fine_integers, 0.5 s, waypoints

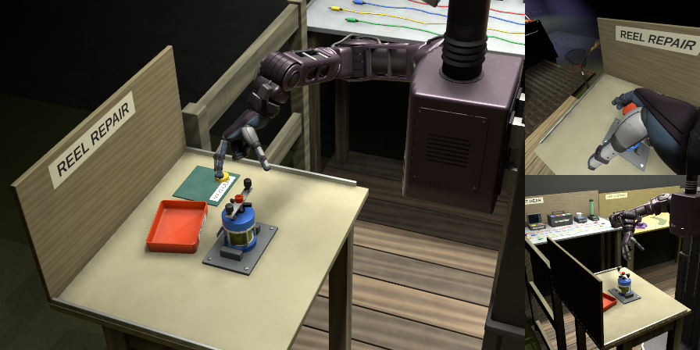R 435 38 241, -32 55 -77, 95 17 -27, 81, tips 13 -11 103, 20 89 104, 5 90 105, -9 34 55, -18 33 50. Base. Camera -99 1067 1075, 35 -73 -59, -92 -39 -6
43492,3785,24140,-16738,-18201,-2632,8060,1265,-1060,10322,1985,8891,10431,524,8961,10529,-853,3402,5526,-1815,3316,4976,0,0,0

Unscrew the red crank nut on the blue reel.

42868,5548,22229,-18504,-20544,-864,8060,1252,-1034,10329,1991,8895,10429,480,8961,10528,-857,3418,5520,-1794,3320,4975,15,-2,-2
